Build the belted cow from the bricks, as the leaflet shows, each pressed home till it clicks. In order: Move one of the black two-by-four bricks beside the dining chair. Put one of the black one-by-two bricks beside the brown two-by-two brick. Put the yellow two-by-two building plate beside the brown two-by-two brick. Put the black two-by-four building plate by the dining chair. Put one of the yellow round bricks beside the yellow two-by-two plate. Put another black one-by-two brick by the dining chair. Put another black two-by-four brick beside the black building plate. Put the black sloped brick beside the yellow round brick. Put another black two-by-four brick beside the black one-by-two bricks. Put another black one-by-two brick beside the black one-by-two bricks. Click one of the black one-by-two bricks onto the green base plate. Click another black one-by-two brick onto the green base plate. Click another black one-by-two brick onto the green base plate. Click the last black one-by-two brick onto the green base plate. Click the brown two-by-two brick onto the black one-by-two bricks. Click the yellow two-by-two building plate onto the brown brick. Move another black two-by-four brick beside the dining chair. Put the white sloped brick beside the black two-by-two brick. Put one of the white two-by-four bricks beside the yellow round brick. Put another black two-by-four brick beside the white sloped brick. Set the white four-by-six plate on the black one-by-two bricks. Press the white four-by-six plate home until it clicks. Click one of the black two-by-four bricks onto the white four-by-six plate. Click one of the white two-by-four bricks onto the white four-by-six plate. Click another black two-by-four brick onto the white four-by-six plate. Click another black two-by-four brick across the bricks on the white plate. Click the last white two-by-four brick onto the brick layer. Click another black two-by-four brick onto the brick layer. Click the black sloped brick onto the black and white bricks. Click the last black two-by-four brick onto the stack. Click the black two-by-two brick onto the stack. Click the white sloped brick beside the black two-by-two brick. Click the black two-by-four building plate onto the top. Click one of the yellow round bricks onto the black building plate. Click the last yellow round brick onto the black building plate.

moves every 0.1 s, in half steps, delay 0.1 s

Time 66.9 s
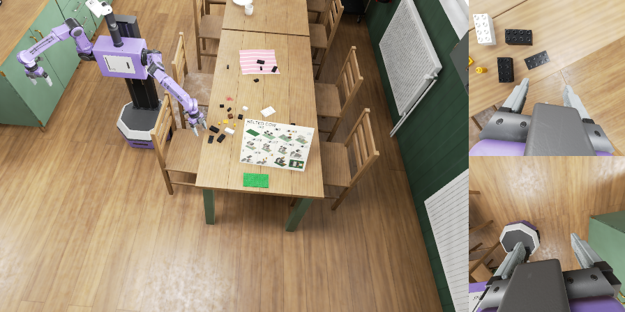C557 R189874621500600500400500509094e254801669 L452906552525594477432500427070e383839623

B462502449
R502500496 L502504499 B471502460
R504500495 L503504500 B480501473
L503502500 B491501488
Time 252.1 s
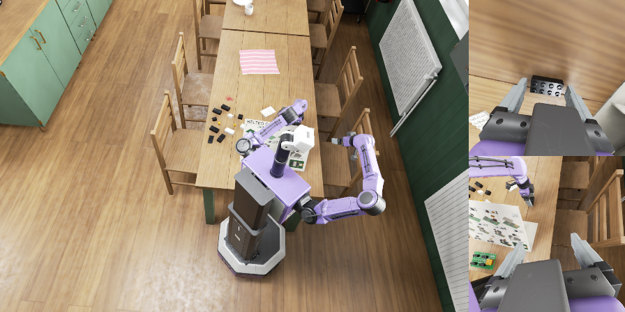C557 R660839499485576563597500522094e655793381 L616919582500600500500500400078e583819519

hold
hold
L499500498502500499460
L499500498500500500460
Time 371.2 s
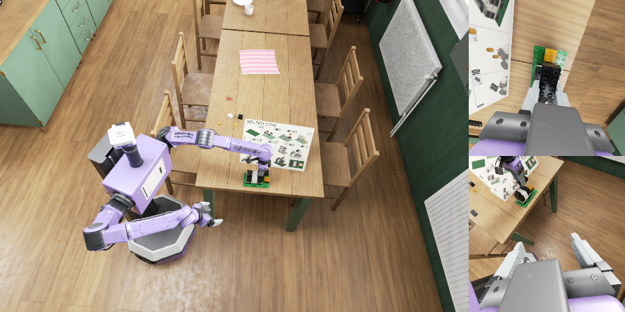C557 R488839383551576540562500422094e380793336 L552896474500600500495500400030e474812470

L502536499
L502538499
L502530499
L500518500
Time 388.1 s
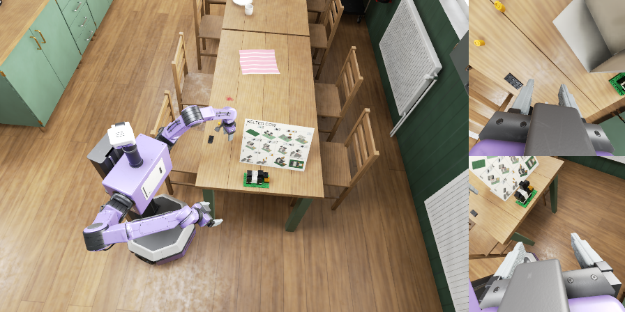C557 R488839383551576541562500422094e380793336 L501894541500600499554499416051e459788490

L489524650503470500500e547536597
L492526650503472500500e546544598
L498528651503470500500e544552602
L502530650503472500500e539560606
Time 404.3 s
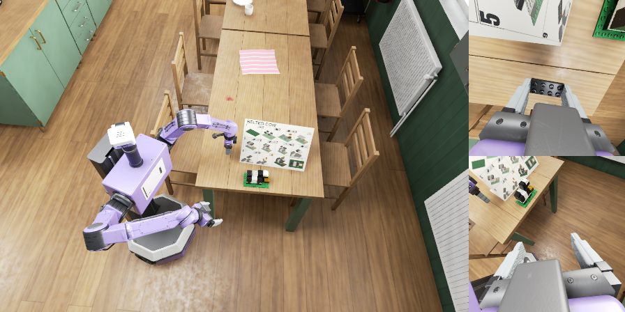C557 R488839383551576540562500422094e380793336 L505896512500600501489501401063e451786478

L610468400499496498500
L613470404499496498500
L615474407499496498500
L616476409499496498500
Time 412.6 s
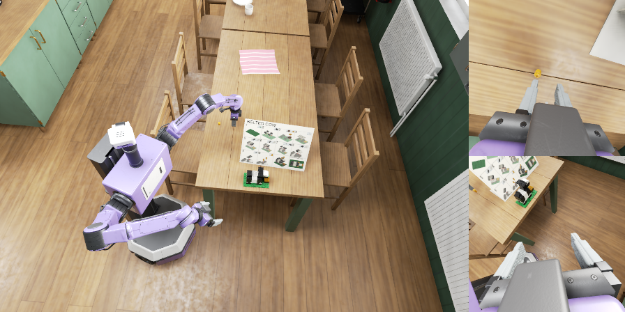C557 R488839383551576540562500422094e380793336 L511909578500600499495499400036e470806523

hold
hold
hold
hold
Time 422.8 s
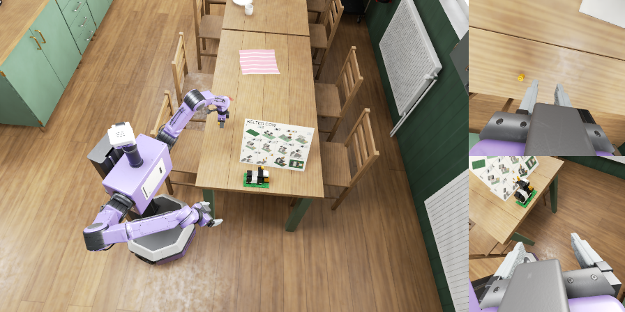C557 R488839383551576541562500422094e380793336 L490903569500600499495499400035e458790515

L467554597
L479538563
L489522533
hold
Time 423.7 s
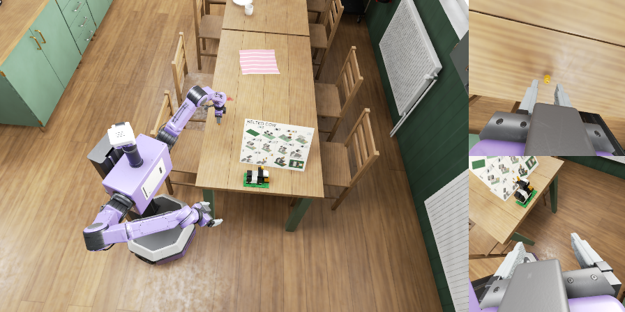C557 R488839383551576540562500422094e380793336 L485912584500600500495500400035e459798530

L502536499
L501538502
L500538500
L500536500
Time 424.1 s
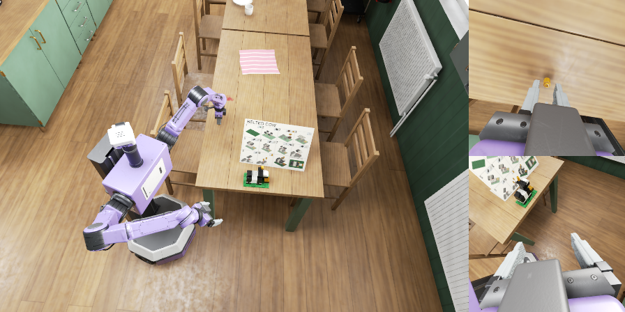C557 R488839383551576540562500422094e380793336 L485916584500600500495500400030e460801532

L500526500
hold
L500506500
hold
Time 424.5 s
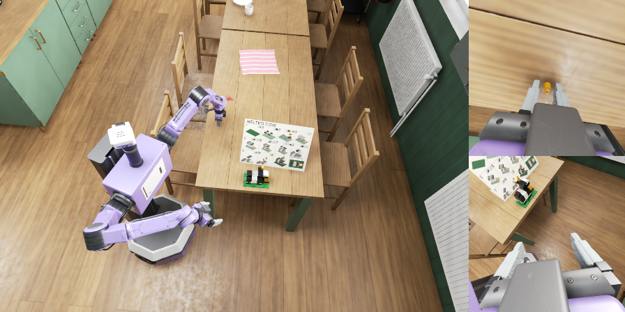C557 R488839383551576540562500422094e380793336 L485921584500600500495500400030e461803534

hold
L499500498500500500470
hold
hold
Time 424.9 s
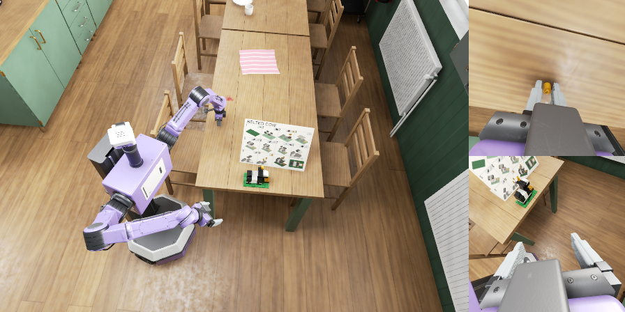C557 R488839383551576540562500422094e380793336 L485921584500600500495500400015e461803534

hold
L500494500
L502470496
L504440489
L512418459e491448437
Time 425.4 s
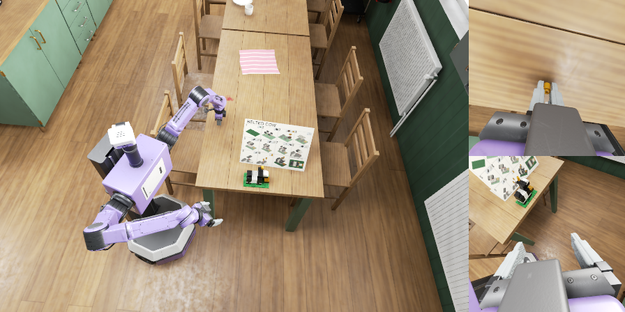C557 R488839383551576540562500422094e380793336 L485919584500600500495500400014e461803533

L520410426
L527416393
L533424373
L534430365
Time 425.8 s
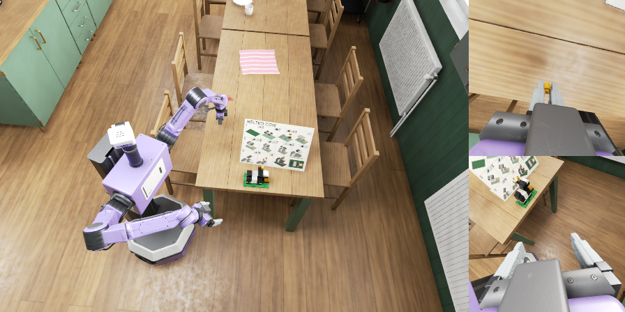C557 R488839383551576540562500422094e380793336 L488906573500600501495501400014e459794522

L533434361
L535434359
L535436359e464470385
L539438359e462478389
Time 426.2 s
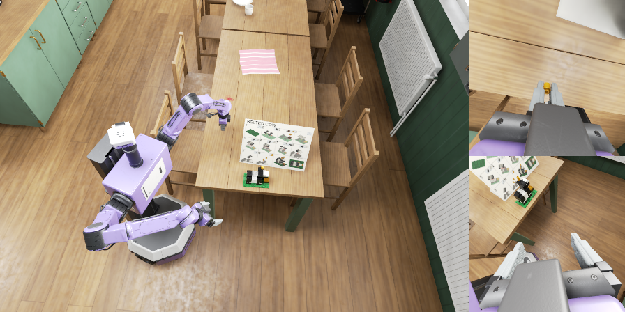C557 R488839383551576540562500422094e380793336 L494895552500600501495501400014e455786504

L545442359e464488395
L555448362e468496407
L563454363e476504418
L575460367e488510430
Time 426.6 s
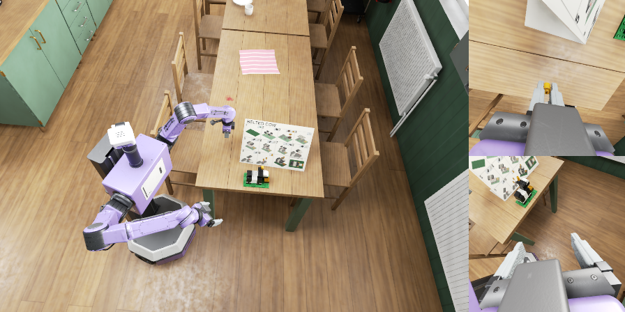C557 R488839383551576540562500422094e380793336 L502885528500600501495501400014e448783483

L582466369e500516440
L592474372e513522450
L596480374e523526458
L603486376e535532467
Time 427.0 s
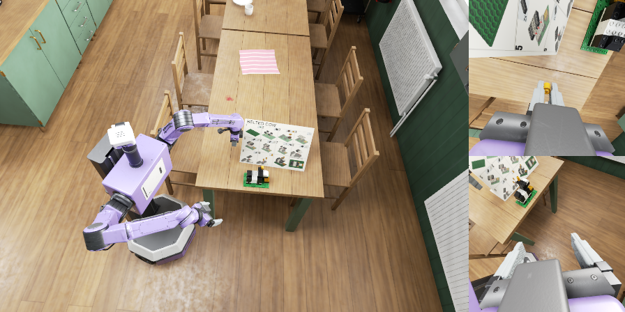C557 R488839383551576540562500422094e380793336 L513881511500600501495501400014e448785476

L606490381e544538472
L610492383e552544476
L611494385e558550481
L611496385e564556485
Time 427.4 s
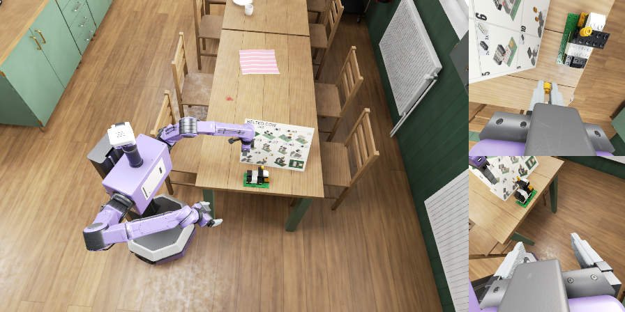C557 R488839383551576540562500422094e380793336 L531879490499600501495501400014e456793470

L611498388e568562491
L606502394e569568496
L596508404e567572500
L572526429
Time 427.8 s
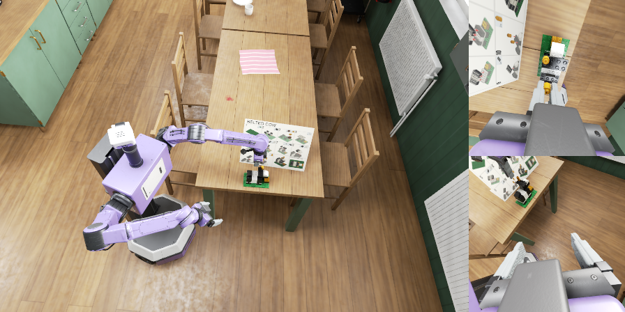C557 R488839383551576540562500422094e380793336 L546879475499600501495501400014e464800469

L547542455
L523540478
hold
hold
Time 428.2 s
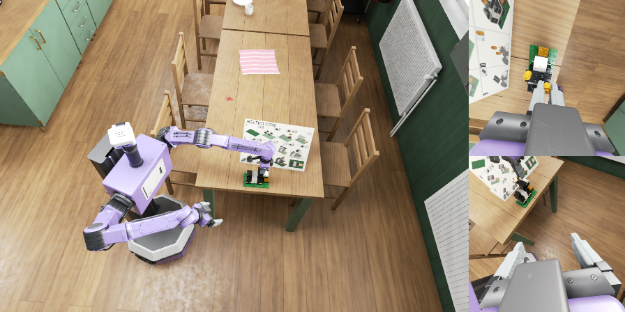C557 R488839383551576540562500422094e380793336 L553884468500600500495500400014e472809469

L502502499
hold
hold
L501512502
L502524499
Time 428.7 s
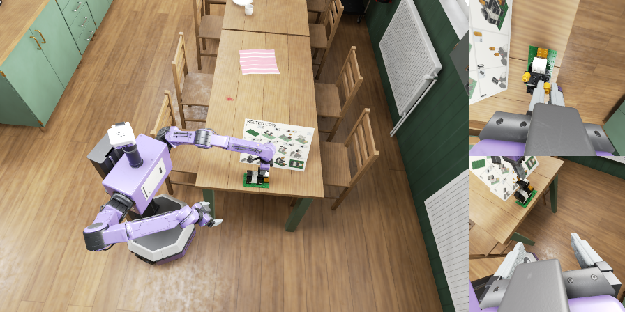C557 R488839383551576540562500422094e380793336 L554885467500600500495500400014e472810469

L502536499
L502538499
L502530499
L500518500
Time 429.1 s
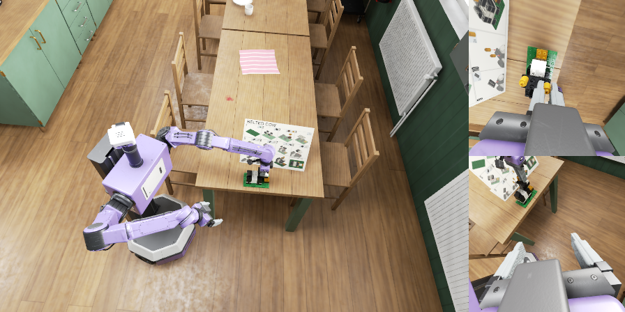C557 R488839383551576540562500422094e380793336 L554890467500600500495500400014e473811468

L500510500
hold
hold
hold
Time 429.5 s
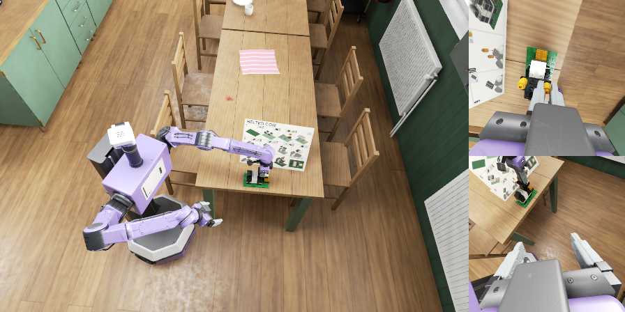C557 R488839383551576540562500422094e380793336 L554891467500600500495500400014e474812468

L500504500
L500506500
L500510500
L500512500
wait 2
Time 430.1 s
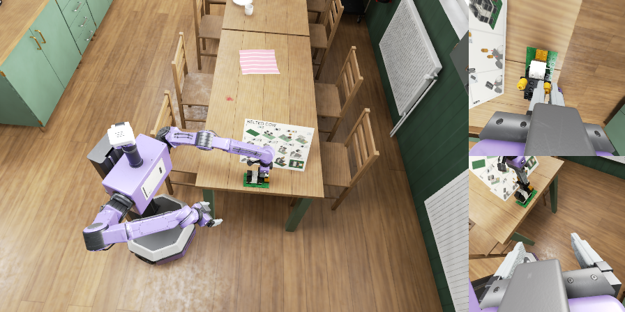C557 R488839383551576540562500422094e380793336 L554892467500600500495500400014e474813468

hold
L500508500
L500510500
hold
hold
L500512500
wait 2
L500506500
L500502500
L500500500
L500500500500500500510
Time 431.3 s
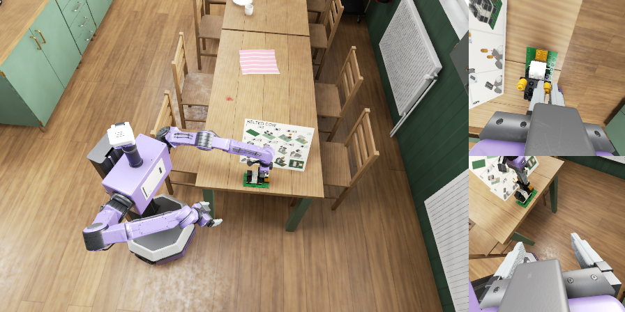C557 R488839383551576540562500422094e380793336 L554892467500600500495500400014e474813468

L500500500500500500509
L500494500
L500468500
L498440494500502500540
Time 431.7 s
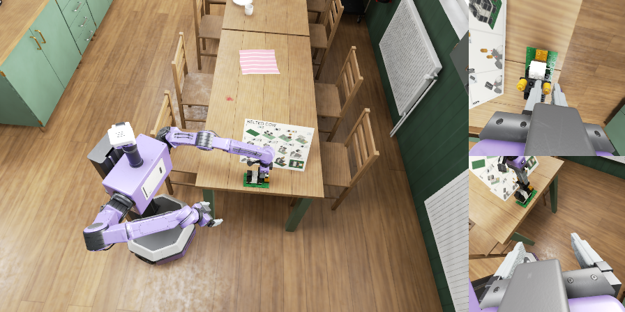C557 R488839383551576540562500422094e380793336 L554892467500600500495500400023e474813468

L485420466500510500540e474468489
L470416433500522500540e461464474
L455426399500532500517e450466460
L445440379500540500500e450468463
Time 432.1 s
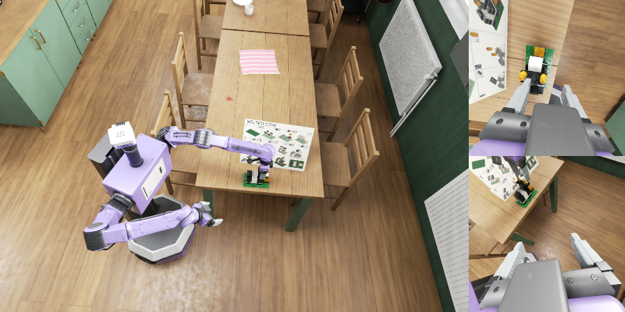C557 R488839383551576540562500422094e380793336 L552882464500600500491500400063e470808467

L441452370500542500500e455468476
L441460370498544501500e466470491
L448472387498538501500e477476500
L459486408498530501500e490486503
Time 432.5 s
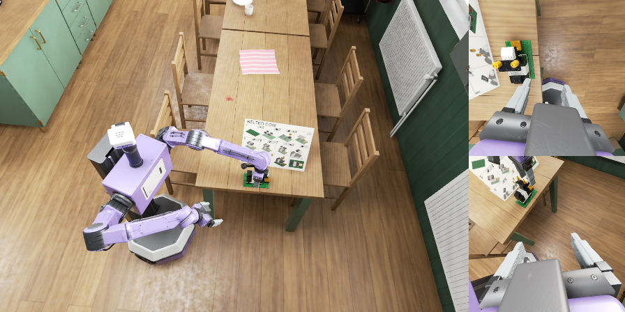C557 R488839383551576541562500422094e380793336 L544874444500600500470500405070e463803462

L474496442500520500500e497494502
hold
hold
L498500497
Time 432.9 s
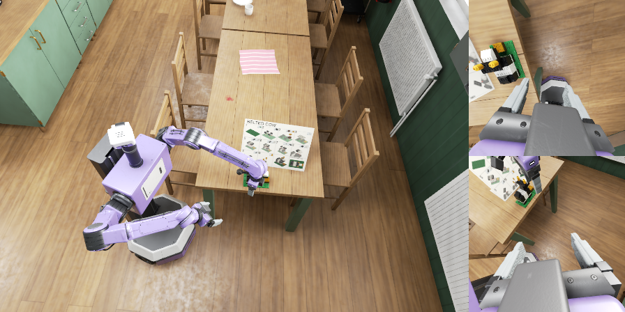C557 R488839383551576540562500422094e380793336 L538872433500600500457500410070e461802463

hold
hold
hold
hold
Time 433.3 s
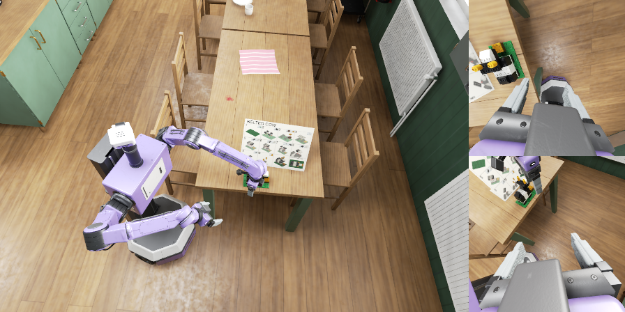C557 R488839383551576540562500422094e380793336 L538872432500600500457500410070e461801463

hold
hold
hold
hold
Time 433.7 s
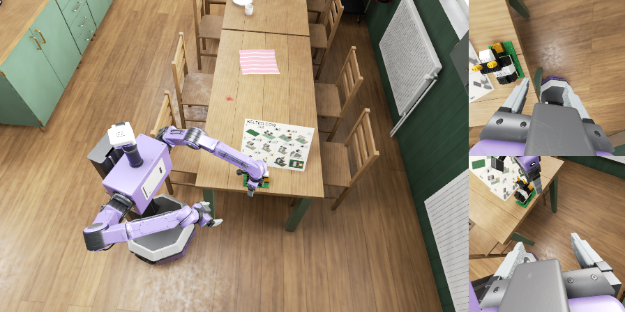C557 R488839383551576540562500422094e380793336 L538872432500600500457500410070e461801463

done
